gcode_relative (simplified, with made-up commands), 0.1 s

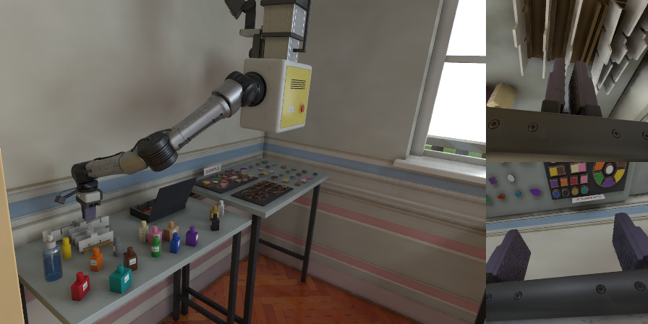R 281 -300 1442, 0 0 -100, 0 100 0, 94. L 447 591 942, 0 0 -100, 98 -18 0, 9. Base. Camera -568 1197 1476, 49 -83 -26, -85 -53 7

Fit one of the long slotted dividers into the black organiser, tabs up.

T2 G91 G1 X0.0 Y0.0 Z0.0 A0.0 B0.0 C0.0 S9.5
M100 (base) 19.3 -1.5 0.1
